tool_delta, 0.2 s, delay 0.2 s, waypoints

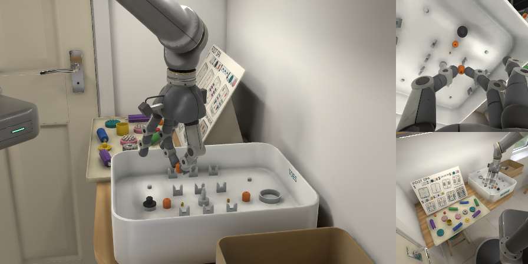R -41 413 969, -4 100 5, -63 -6 77, 12, tips 0 -20 175, 30 94 176, 0 15 177, -30 98 175. Base. Camera 539, 0 34 94, 100 0 0

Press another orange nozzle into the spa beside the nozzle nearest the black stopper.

R519465532501500500488t500510497i500500500m500486494r500500500 B500500500
